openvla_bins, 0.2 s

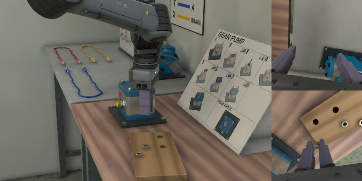R 30 51 1142, 1 95 31, -28 30 -91, 16. L 39 -226 1634, 0 95 31, -29 -29 91, 94. Base. Camera 500, 0 -95 -31

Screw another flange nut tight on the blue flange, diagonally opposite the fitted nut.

130 116 144 127 46 103 0 128 128 128 128 128 128 255 128 128 128
